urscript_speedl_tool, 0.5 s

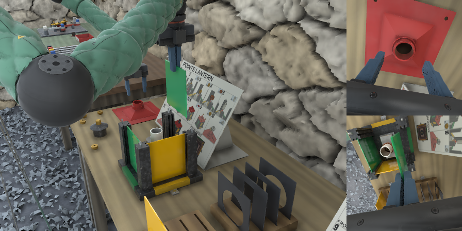R -5 292 944, 0 100 0, 90 0 44, 3. L -189 547 1412, 0 100 0, 89 0 45, 68. Camera 660, -2 43 90, 100 4 0

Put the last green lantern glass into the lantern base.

speedl(in_tool([0.019, 0.011, 0.066, 0.00, 0.00, 0.00]), a=5) # right
rq_move(255) # right
speedl(in_tool([0.000, -0.001, -0.001, 0.00, 0.00, 0.00]), a=5) # left
rq_move(98) # left
